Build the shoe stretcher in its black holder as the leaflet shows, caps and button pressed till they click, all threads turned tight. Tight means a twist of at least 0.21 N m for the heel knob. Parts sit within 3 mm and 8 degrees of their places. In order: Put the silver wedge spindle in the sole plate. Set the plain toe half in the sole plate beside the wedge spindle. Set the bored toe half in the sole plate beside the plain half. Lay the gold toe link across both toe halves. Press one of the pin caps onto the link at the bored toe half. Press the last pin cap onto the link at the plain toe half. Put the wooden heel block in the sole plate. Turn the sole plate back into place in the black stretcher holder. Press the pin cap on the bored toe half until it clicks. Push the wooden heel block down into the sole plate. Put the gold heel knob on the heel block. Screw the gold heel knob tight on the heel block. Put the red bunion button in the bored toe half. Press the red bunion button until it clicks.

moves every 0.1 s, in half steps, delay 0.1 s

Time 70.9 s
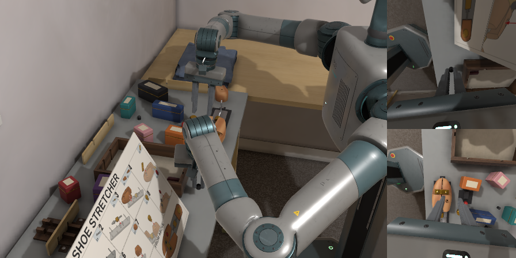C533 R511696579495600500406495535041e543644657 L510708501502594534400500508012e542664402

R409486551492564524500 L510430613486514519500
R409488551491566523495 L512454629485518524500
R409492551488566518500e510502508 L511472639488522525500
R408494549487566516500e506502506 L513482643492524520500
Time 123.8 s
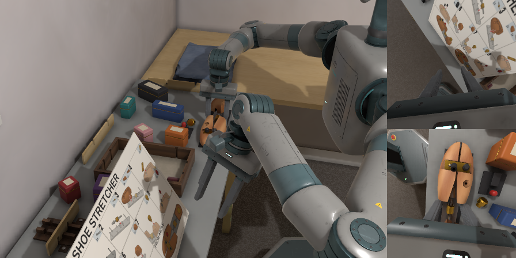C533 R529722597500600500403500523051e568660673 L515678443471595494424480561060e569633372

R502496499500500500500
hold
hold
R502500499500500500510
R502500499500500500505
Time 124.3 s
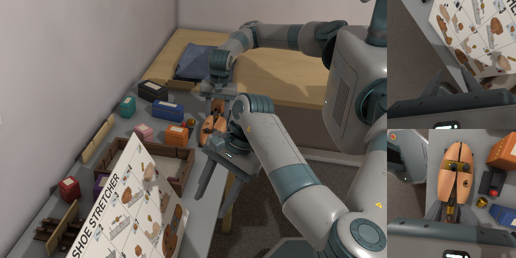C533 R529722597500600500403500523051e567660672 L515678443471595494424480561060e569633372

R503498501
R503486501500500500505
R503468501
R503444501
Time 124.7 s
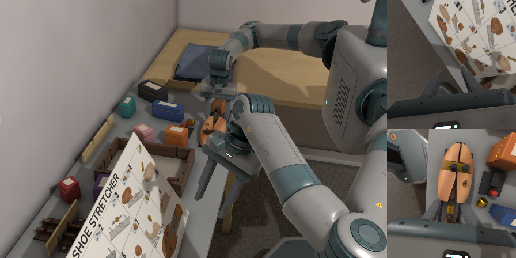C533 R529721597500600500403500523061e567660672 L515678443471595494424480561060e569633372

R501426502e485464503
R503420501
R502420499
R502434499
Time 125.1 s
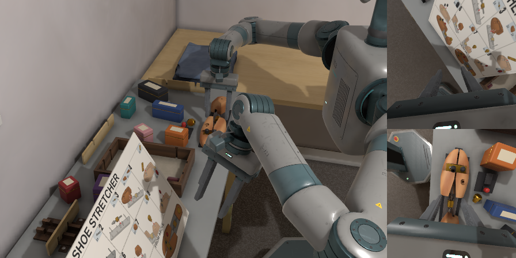C533 R529709597500600500403500523061e564653673 L515678443471595494424480561060e569633372

R502450499
R503472501
hold
hold
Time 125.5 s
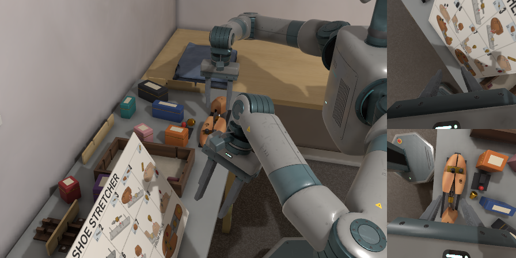C533 R529701597500600500403500523061e563651672 L515678443471595494424480561060e569633372

hold
hold
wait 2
R498500479512500497487e450496466
R496502459527500494472e402490429
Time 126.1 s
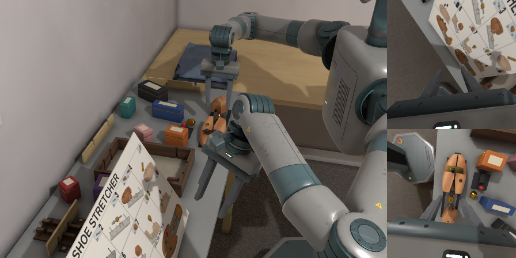C533 R529701597500600500403500523061e563651673 L515678443471595494424480561060e569633372

R493502440539500490500e363476392
R493502432545500492487e358464374
R494502434545500492500e368452365
R498506439542500491500e386444367
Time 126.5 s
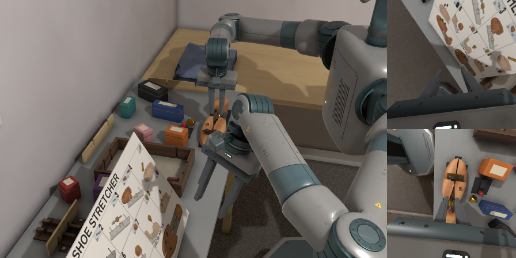C533 R527702587506597522403500523020e544648657 L515679443471595494424480561060e569633372

R496512452532500493500e417448392
R498518461518500495500e447458425
R497520473e472474454
R498518482500500500497e485482474
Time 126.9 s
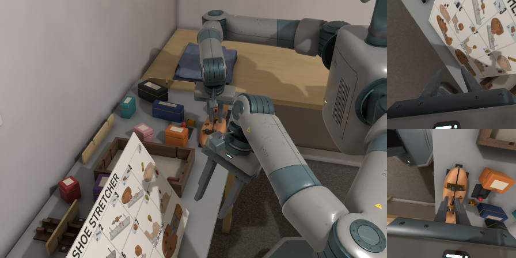C533 R526704578510591540403500523020e528639637 L515679443471595494424480561060e569633372

R499512491e493488490
Re498492497
hold
hold
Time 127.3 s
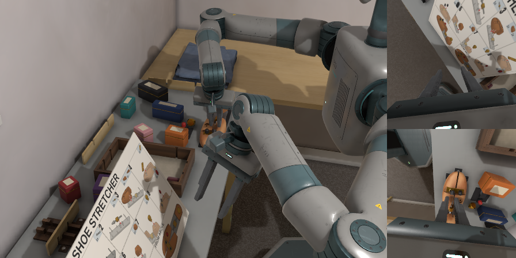C533 R526706577509591539403500523017e526636634 L515679443471595494424480561060e569633372

hold
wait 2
R503500501
R504504502e498496494
R504508502e497490492
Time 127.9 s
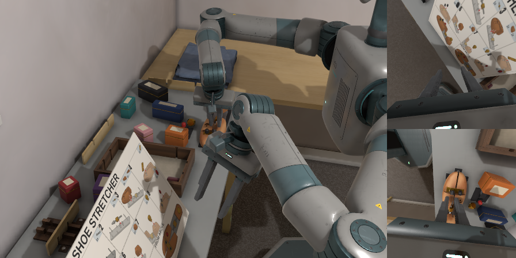C533 R526706577509592539403500523017e526636634 L515679443471595494424480561060e569633372

R502510503e497484492
R501510502500500500500e497482495
R501510502e497482495
R503512501e497482495
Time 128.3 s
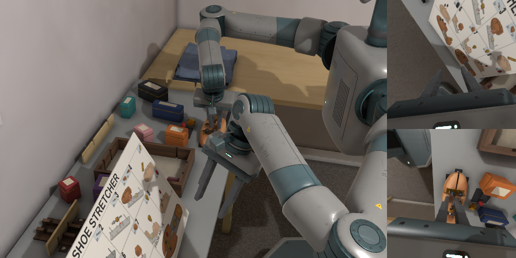C533 R526708577509591540403500523017e525633634 L515678443471595494424480561060e569633372

R503510501e497484495
R503510501e496486493
R501512502e496486491
Re497488492
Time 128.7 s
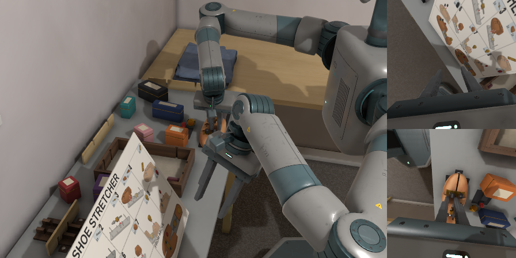C533 R526711577510591540403500523017e525630633 L515678443471595494424480561060e569633372

R501504502
hold
hold
hold
R503500501500500500483
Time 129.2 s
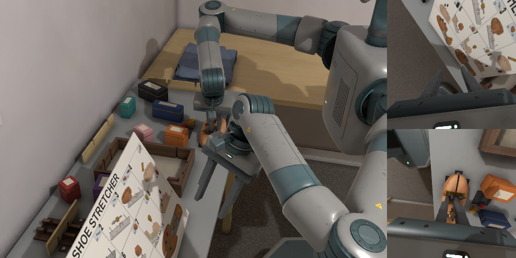C533 R526711577509591540403500523017e524629632 L515679443471595494424480561060e569633372

hold
hold
hold
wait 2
R501490502
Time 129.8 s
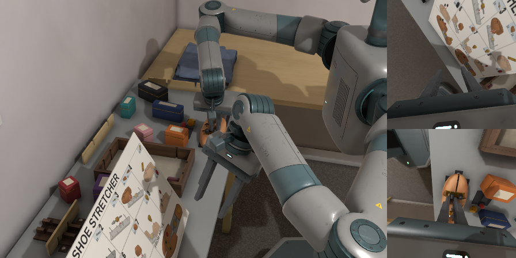C533 R526711577509591540403500523012e524629632 L515678443471595494424480561060e569633372

R501482502
R501472502
R503468501e502472499
R501466502e501460494
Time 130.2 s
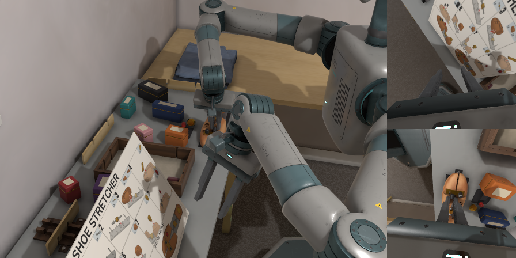C533 R526709577510591539403500523012e525627632 L515679443471595494424480561060e569633372

R503470501e501458494
R501478502e501468494
hold
hold
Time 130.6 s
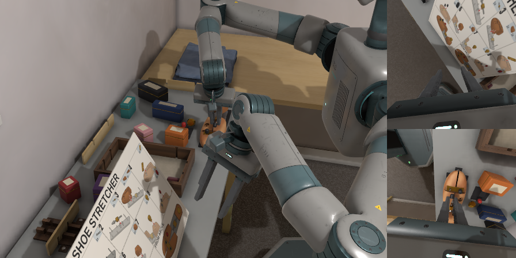C533 R526704577509591540403500523012e525621632 L515678443471595494424480561060e569634372

hold
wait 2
R499478510499508506500
R495462521498518511500
R491456533495534518500
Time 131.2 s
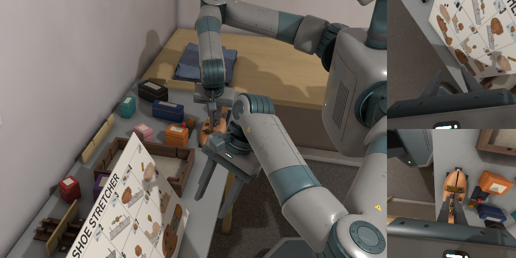C533 R526704577509591540403500524012e525620632 L515679443471595494424480561060e569634372

R488470539494548523500
R486484541495558528500
R486492536493564529500
R486494533493566529500
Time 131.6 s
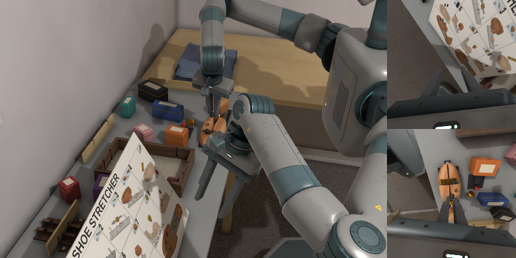C533 R524698583507594535413489547012e531616642 L515678443471595494424480561060e569634372

R488496532493566529500e537498552
R488498532492566527500e537500548
R488500532492566527500e538502549
R488500532492568524500e536504543
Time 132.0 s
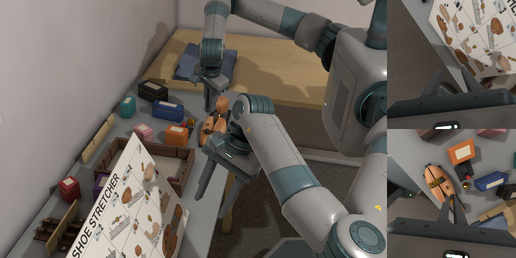C533 R521697588503596528441479578012e538616651 L515678443471595494424480561060e569634372

R489502534491568523500
R489500534492568520500
R489500534492570520500
R489500534493570519500
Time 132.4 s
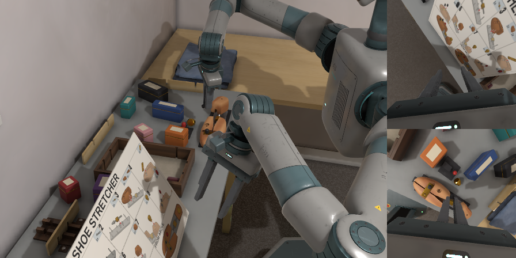C533 R519698594500597523480478595012e545617659 L515679443471595494424480561060e569634372

R488500532492570517500
R489500534493570514500e532504529
R489500534493570514500
R489500534493570514500
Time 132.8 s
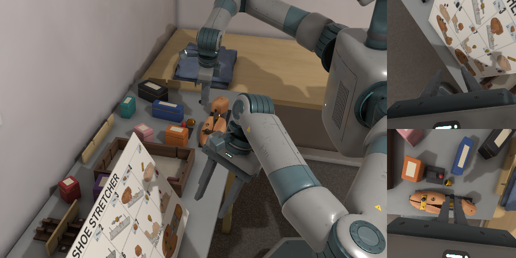C533 R517698600499598518524483596012e551619665 L515678443471595494424480561060e569634372

R489500534492570513500
R491500533492572510500
R491500533492572510500
R489502534492572510500
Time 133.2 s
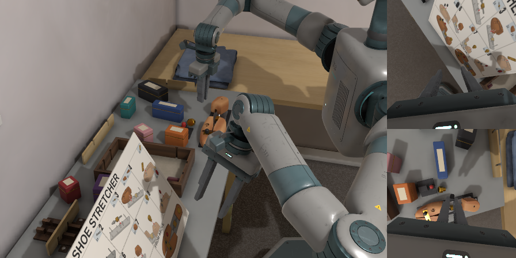C533 R514698606499599514567491574012e558621671 L515678443471595494424480561060e569634372

R489504534491570508500e528508520
R489508537490572507500e532506522
R486518541492568506500
R486544548493556504500
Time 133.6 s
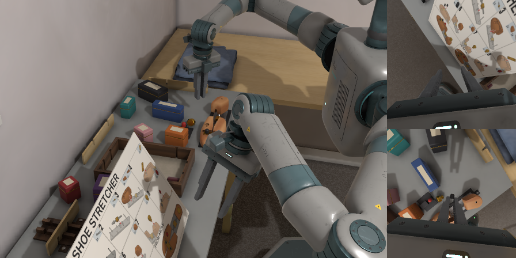C533 R512699611499600510590497544012e562622674 L515678443471595494424480561060e569634372

R485570549495538503500
R490584538497520502500
R495582521
R497564507
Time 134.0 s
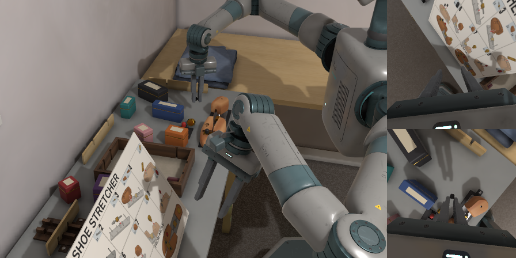C533 R509711620499600506598500518012e567629677 L515678443471595494424480561060e569634372

R500546500
R502524499
hold
hold
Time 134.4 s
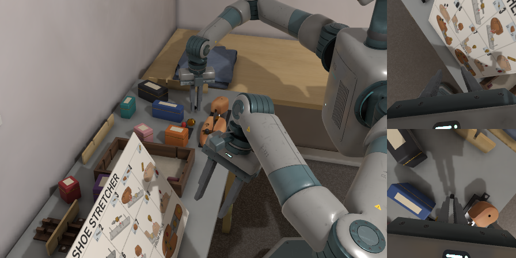C533 R509719620499600506598500518012e566631677 L515678443471595494424480561060e568634372

hold
hold
R502502499
R502504499
R502508499
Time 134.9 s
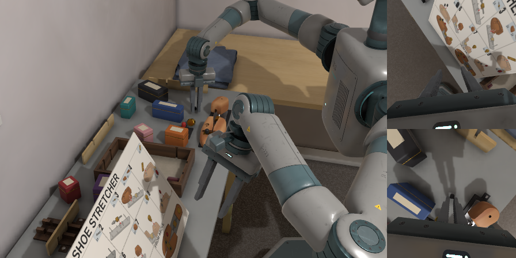C533 R509720620499600506598500518012e566631677 L515678443471595494424480561060e568634372

R501508502
R501508502
R502506499
R502506499
